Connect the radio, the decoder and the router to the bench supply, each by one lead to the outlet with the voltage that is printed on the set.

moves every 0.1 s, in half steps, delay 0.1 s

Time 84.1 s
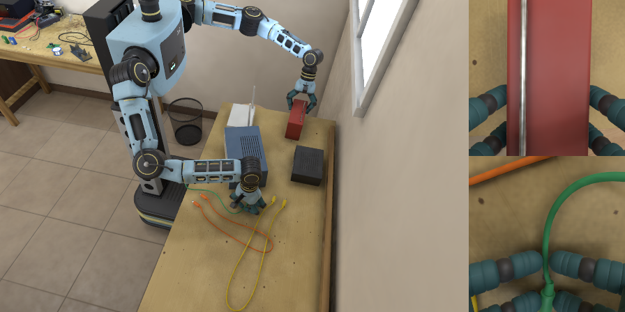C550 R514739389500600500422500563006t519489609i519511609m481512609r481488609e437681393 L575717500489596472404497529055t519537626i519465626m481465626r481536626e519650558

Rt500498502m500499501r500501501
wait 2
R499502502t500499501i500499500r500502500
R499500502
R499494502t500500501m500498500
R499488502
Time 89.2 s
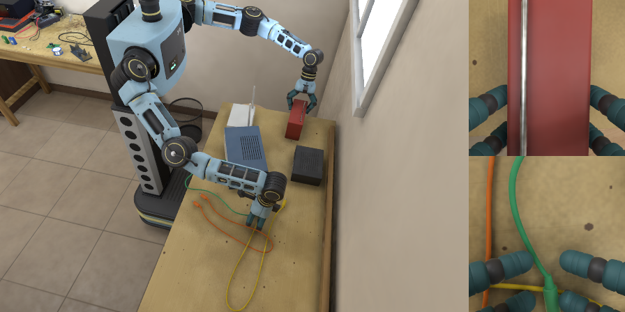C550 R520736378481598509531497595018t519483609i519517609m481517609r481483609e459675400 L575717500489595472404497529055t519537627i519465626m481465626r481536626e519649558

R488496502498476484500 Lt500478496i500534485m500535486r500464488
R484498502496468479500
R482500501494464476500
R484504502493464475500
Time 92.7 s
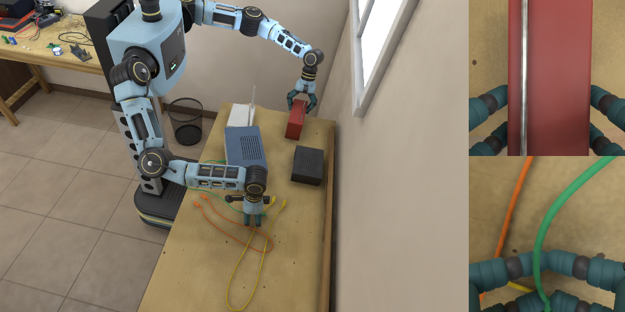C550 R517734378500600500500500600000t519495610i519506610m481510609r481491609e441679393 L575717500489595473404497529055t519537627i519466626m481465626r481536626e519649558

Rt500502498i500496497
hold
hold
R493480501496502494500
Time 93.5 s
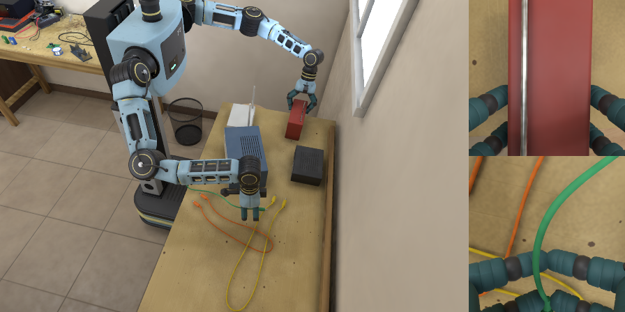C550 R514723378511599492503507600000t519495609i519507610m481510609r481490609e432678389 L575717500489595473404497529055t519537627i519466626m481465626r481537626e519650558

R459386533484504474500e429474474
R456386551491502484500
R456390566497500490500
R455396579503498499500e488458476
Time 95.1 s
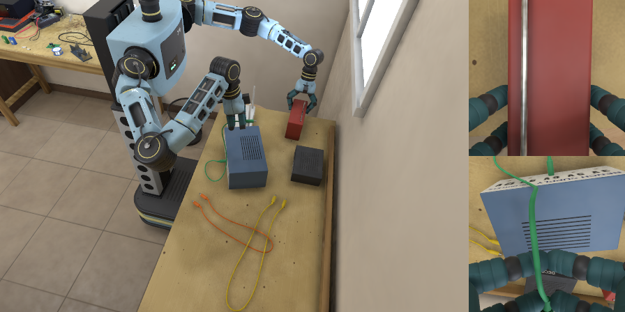C550 R509679438523597498504502600000t519495609i519506610m481510609r481490609e451655385 L575717500489595473404497529055t519537627i519466626m481465626r481537626e519650558

R581518610510504491500
R585524605510504491500
R588528604510504491500
R586534603509506493500
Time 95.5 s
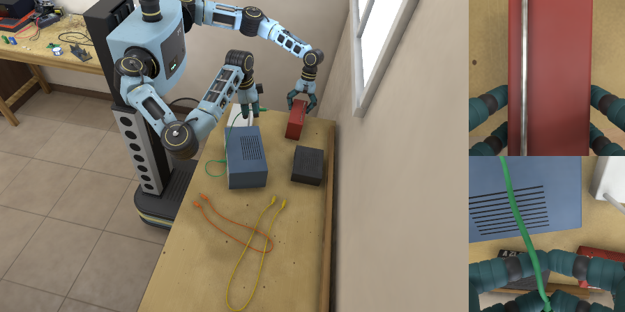C550 R522683455526597502506496600000t519495609i519506610m481510609r481490609e466655395 L575717500489595473404497529055t519537627i519466626m481465626r481537626e519650558

R583540604506508496500
R574548601502512505500
R564554599497514512500
R552562592493516519500
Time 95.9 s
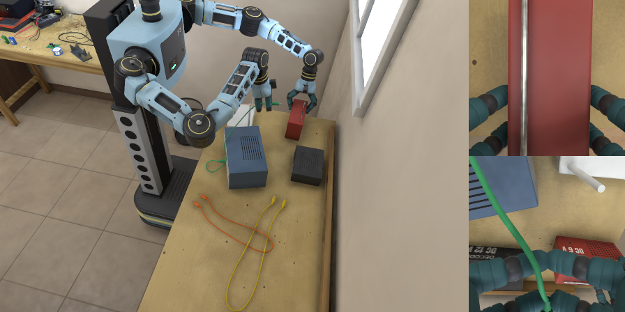C550 R536692473522597502513495599000t519495609i519506610m481510609r481490609e478657410 L575717500489595473404497529055t519537627i519466626m481465626r481537626e519650558

R542568588488518523500
R531580577488518523500
R524588564490516520500
R515596543493510512500
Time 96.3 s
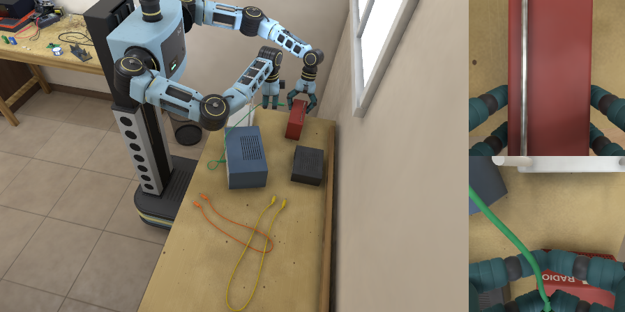C550 R541704484509599494522504597000t519495609i519506610m481510609r481491609e485658429 L575717500489595472404497529055t519537627i519466626m481465626r481537626e519649558

R507596525495506507500
R503588510e492538531
R499576504
R499550502
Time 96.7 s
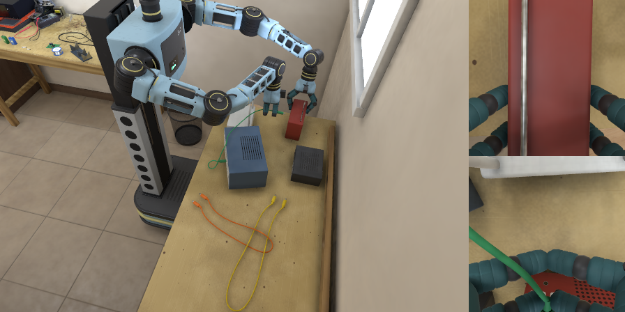C550 R542717486506600493524506597000t519495609i519506610m481510609r481490609e485663436 L575717500489595472404497529055t519537627i519466626m481465626r481537626e519649558

hold
hold
hold
hold
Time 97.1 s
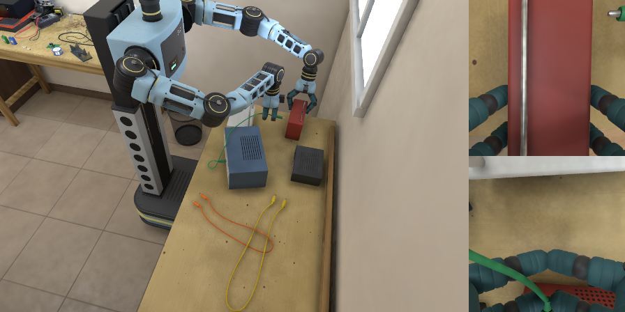C550 R542721487507600493524506597000t519495609i519506610m481510609r481490609e484665436 L575717500489595472404497529055t519537627i519466626m481465626r481537626e519649558

hold
hold
hold
R499500497
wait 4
R500516500
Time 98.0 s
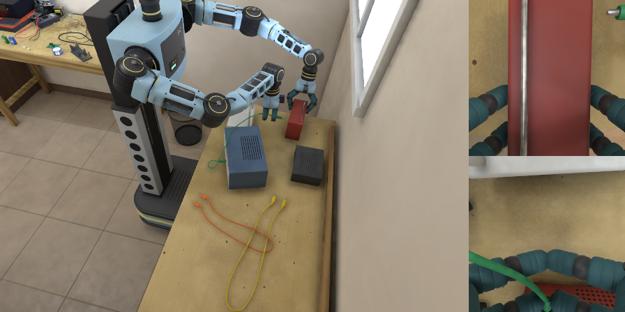C550 R542721486507600493524506597000t519495609i519506610m481510609r481490609e484665436 L575717500489595472404497529055t519537627i519466626m481465626r481537626e519649558

R502536501499502497500
R502554501500504496500
R503562499498504495500
R503558499500504496500
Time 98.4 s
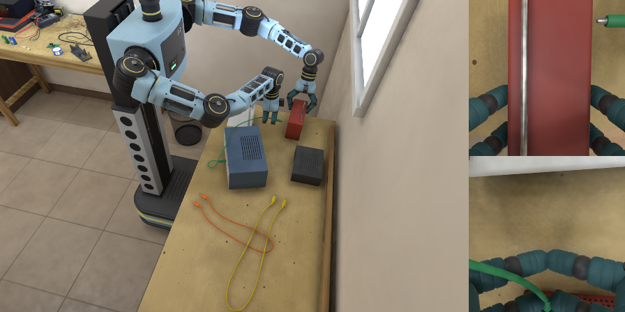C550 R542728486508599492525506597000t519495609i519506610m481510609r481490609e483667437 L575717500489595472404497529055t519537627i519466626m481465626r481537626e519649558

R503550499
R500532500
hold
hold
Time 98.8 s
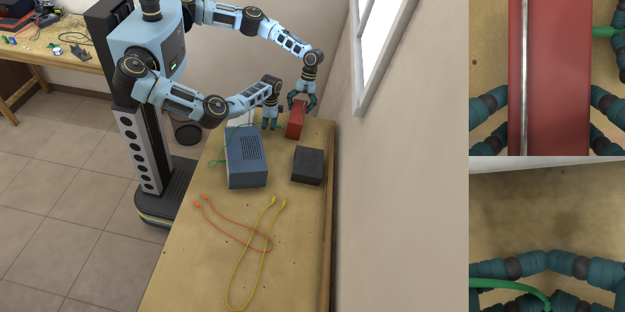C550 R543734486509599492526506596000t519495609i519506610m481510609r481490609e482670439 L575717500489595472404497529055t519537627i519466626m481465626r481537626e519649558

hold
hold
R503498497499500497500
R507498494
R510498491499502497500
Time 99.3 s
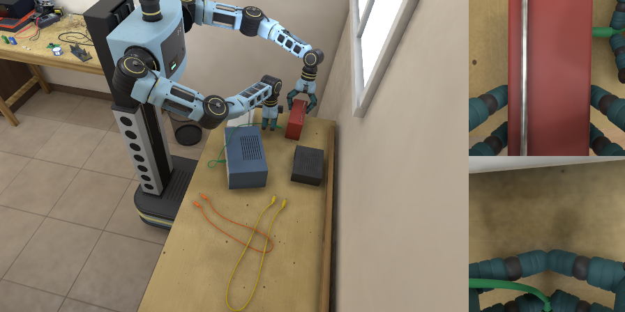C550 R543734486510599491526506596000t519495609i519506610m481510609r481491609e482670439 L575717500489595472404497529055t519537627i519466626m481465626r481537626e519649558

R510498491499502497500
R509498493
R509500493
R509502495
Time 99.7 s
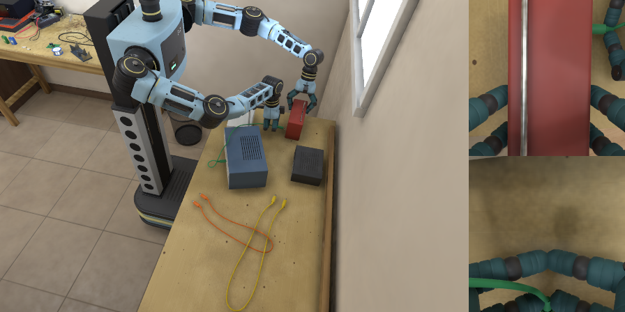C550 R545734484511599491527506596000t519495609i519506610m481510609r481490609e482669439 L575717500489595472404497529055t519537627i519466626m481465626r481537626e519649558

R508504497
R505502498
R505500498
R505498498
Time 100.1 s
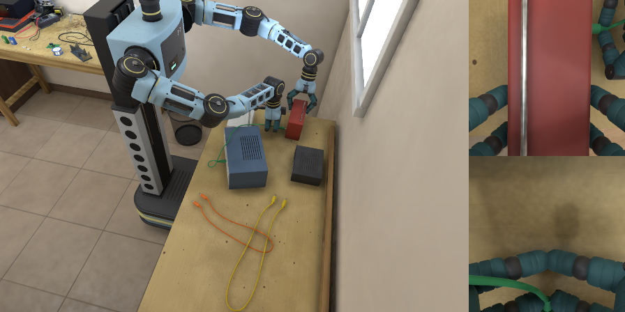C550 R546735484511599491527506596000t519495609i519506610m481510609r481490609e483669440 L575717501489595472404497528055t519537627i519466626m481465626r481537626e519649558

R505498498
hold
hold
hold
R501498498t500503498i500495497m500497498r500503498
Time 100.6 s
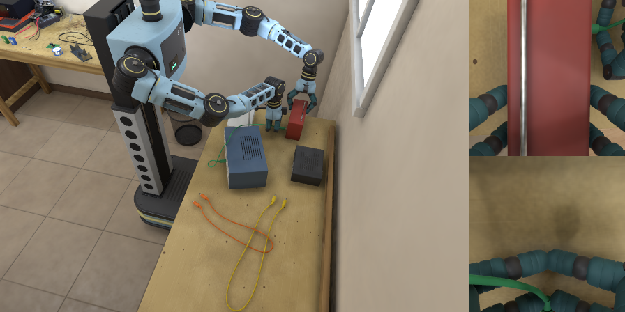C550 R547735484511599491527506596000t519495609i519506610m481510609r481491609e483669440 L575717501489595472404497528055t519537627i519465626m481465626r481537626e519649558

R503498497t500505497i500492495m500494496r500506496
R508498497t500507495i500489492m500491494r500509494
R510498496i500489491m500491493r500509493
R513498494
